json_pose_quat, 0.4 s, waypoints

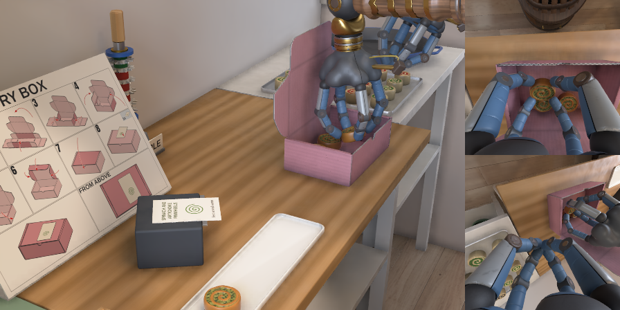R 584 -304 157, 29 46 -84, 78 39 49, 8, tips 0 -14 176, 8 0 176, 0 14 176, -9 0 176. L 603 -106 62, -12 1 -99, -67 74 9, 50, tips 0 35 178, 35 0 178, 0 -35 179, -34 0 179. Base. Camera 158 1192 647, 45 -78 -43, -87 -50 -1
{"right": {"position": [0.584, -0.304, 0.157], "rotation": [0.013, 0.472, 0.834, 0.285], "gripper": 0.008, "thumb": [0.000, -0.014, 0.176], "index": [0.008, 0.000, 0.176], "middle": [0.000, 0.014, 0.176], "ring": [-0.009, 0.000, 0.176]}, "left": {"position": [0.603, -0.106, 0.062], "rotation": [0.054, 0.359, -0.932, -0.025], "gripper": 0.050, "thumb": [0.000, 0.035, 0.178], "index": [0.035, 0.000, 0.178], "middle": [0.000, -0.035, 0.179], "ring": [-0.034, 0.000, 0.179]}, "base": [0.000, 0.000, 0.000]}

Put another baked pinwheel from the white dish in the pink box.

{"right": {"position": [0.584, -0.305, 0.156], "gripper": 0.000, "thumb": [0.000, -0.011, 0.175], "index": [0.004, 0.000, 0.173], "middle": [0.000, 0.008, 0.173], "ring": [-0.004, 0.000, 0.173]}, "left": {"position": [0.601, -0.105, 0.033], "rotation": [0.053, 0.359, -0.932, -0.023], "gripper": 0.035, "thumb": [0.000, 0.031, 0.177], "index": [0.029, 0.001, 0.176], "middle": [0.001, -0.030, 0.177], "ring": [-0.028, 0.001, 0.176]}}
